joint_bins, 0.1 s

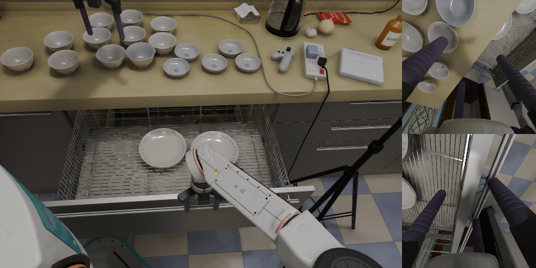R joints 96 46 63 123 57 82 -140, 460 -139 187, 0 -1 -100, 26 -97 1, 89. L joints 155 -4 -24 92 36 -77 -5, 601 386 508, 2 0 -100, -1 -100 -1, 106. Torso joints 675. Camera 171 -338 1022, 48 36 -80, 65 -76 4

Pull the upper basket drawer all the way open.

130 129 129 128 131 129 126 255 127 129 130 134 124 148 114 191 128
